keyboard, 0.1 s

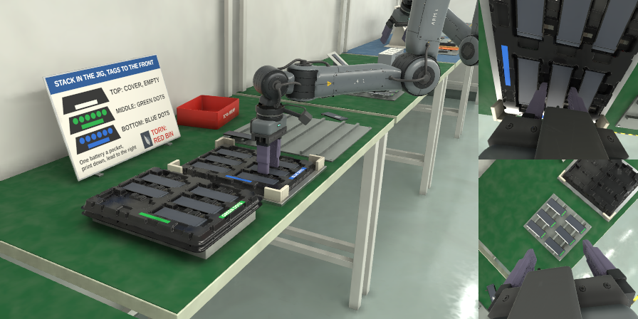R 615 254 2018, -16 88 45, 93 -2 37, 94. L 76 455 1160, 0 100 0, 51 0 86, 44. Base. Camera 481, 0 36 93, 100 -1 0

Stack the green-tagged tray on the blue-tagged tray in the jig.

L> r6
